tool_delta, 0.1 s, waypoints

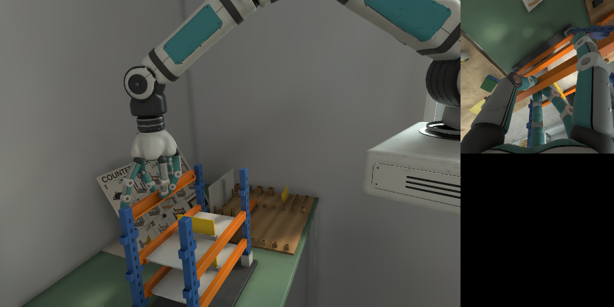R -180 262 647, 1 100 2, 92 0 -39, 10, tips 0 -14 146, 89 -29 145, 7 10 146, -7 10 146, -89 -29 145. Base. Camera 1368, -1 26 96, 100 5 0

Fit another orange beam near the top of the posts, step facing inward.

R500508499500500500490t500519488i500500500m495485491r506485490l500500500 B501500500
